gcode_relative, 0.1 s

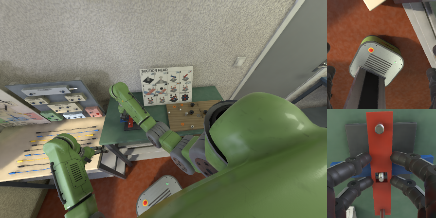R 578 -99 92, 0 0 -100, 47 88 0, 23, tips 18 -20 146, 18 19 146, -18 19 146, -18 -19 146. L 435 191 70, 0 0 -100, 48 -88 0, 126, tips 18 74 147, 18 -74 147, -18 -74 147, -18 74 147. Base. Head -35 52. Camera 96 -43 733, 51 -36 -79, -57 -82 0

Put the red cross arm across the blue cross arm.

T1 G91 G1 X-0.1 Y0.0 Z-3.9 A0.0 B0.0 C0.0 S8.0
